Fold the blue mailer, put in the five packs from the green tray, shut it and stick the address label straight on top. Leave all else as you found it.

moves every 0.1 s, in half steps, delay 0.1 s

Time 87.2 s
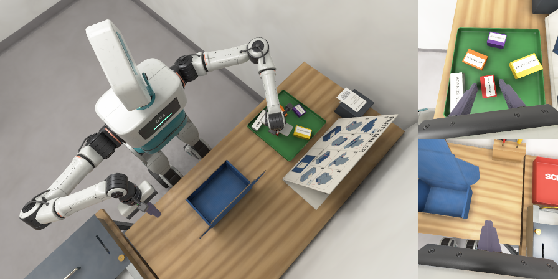C569 R429759276524594475428500431000e342713274 L558803381519594529583500445060e531724434

L500500500500500500460
L500500500500500500490
L500494500500500500490
L499460499500502500490
L495422494500508500500
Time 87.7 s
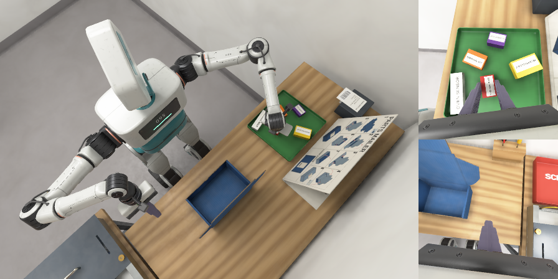C569 R429759276524594475428500431000e342713274 L558803381519594529583500445039e531724434

L477402478500528500500
L459404459500548500500e487454498
L445434444500564500500
L437470439501572501500
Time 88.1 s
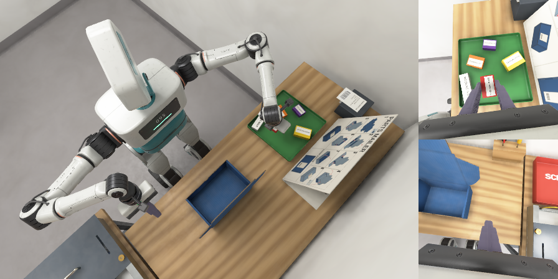C569 R429759276524594475428500431000e342713274 L553784376525594523570499429039e529716435

L435488437501576501500
L436490434500576500500
L433490434499576501500
L430490431500576503500e496486479
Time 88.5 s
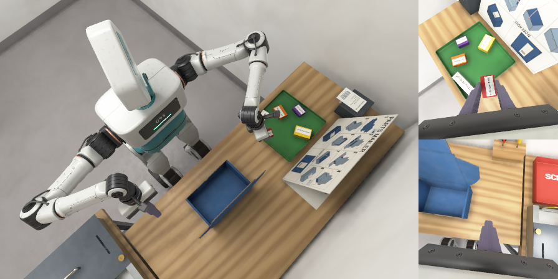C569 R429759276524594475428500431000e342713274 L539779362535594507520500402039e529713431

L428490417500576503500e494484462
L425490400499574501500e493488443
L427492382500562500500e490490419
L433494368500552500500e481494395
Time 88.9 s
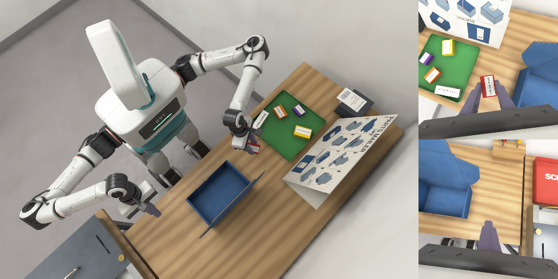C569 R429759276524594475428500431000e342713274 L523776344532594488462501407039e527710422

L438502361499544501500e472502389
L446512364497536500500
L465538393497526500500
L483556426497516500500
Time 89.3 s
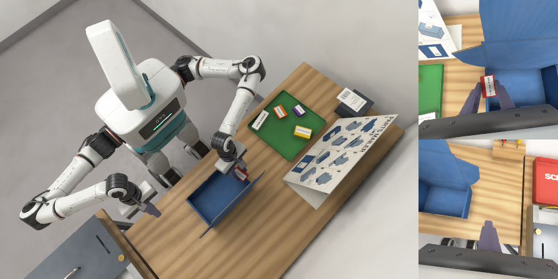C569 R429759276524594475428500431000e342713274 L509777314526594478433501426039e521710398

L496542463496508501500
hold
R500500500
L503500500
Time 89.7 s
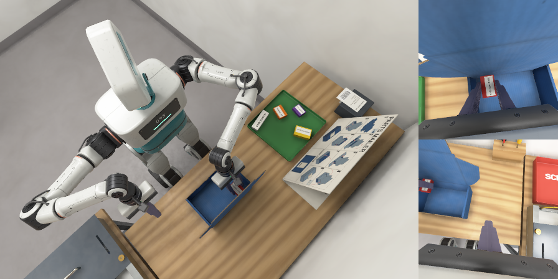C569 R429759276524594475428500431000e342713274 L506785304523594475427500432039e519715390

hold
L501508501
L500544503
L500582503
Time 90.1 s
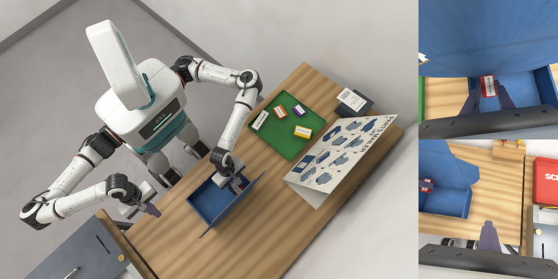C569 R429759276524594475428500431000e342713274 L506785304523594475427500431039e519716390

L499586501
L499568501500502500512
L500536503
L500510500
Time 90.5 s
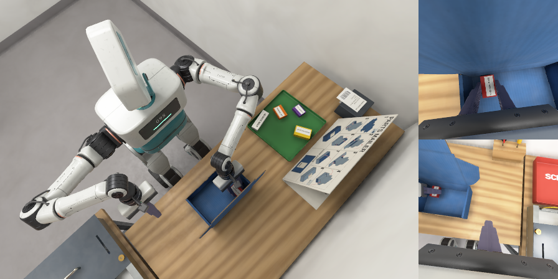C569 R429759276524594475428500431000e342713274 L506802304523594475427500432039e521724388

hold
L500500500
hold
L500494500
L496456498
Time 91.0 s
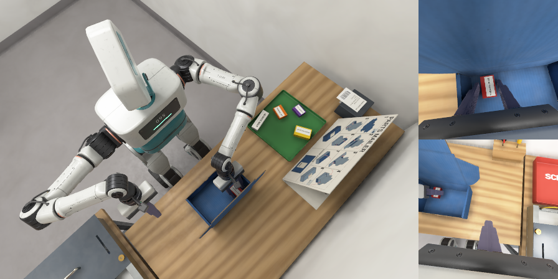C569 R429759276524594475428500431000e342713274 L506804305523594475427500432051e521724388

L494414500e491452508
L502388517500498500500
L517386539500496500524
L544418571500496500500
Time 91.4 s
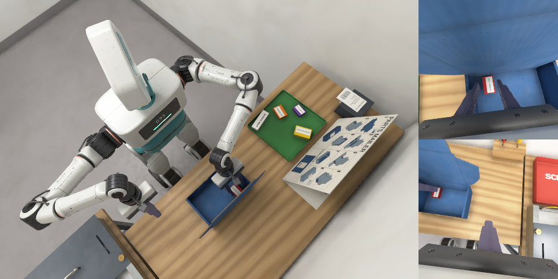C569 R429759276524594476428500431000e342713274 L506787306523594475427500431051e520716391

L569460600500494500500
L583490612501492501500
L588504612503490500500e529514621
L597512606503488500500e518520612
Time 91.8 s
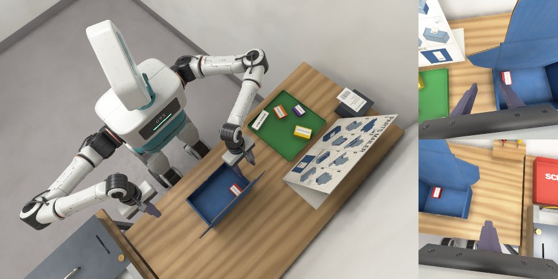C569 R429759276524594476428501431000e342713274 L519775325524594475430499428074e527713413

L606518598503486500500e511528602
L613524586503482500500e506532585
L618526576501478499500e501530565
L622526572501476499500e498526551
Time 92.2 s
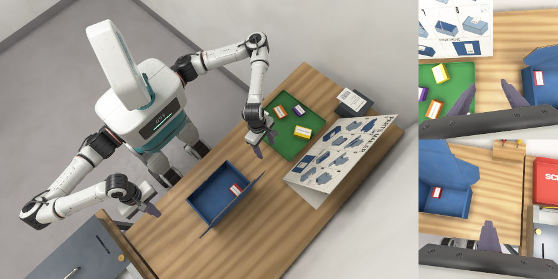C569 R429759276524594475428500431000e342713274 L542779347527594478438499421075e530718436

L624526570501476499500e497524541
L624526568500476500500e498522530
L620526566500478500500e498516521
L606522560500480497500
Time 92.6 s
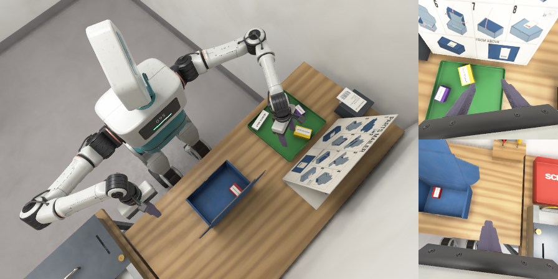C569 R429759276524594475428500431000e342713274 L569785362529594484453499412075e529724446

L586518548500484497500
L549510526500490497500
L515502508
hold
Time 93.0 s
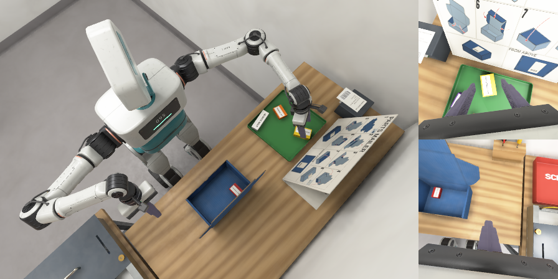C569 R429759276524594475428500431000e342713274 L588789373531594487464499407075e530726447

hold
hold
hold
L500534497
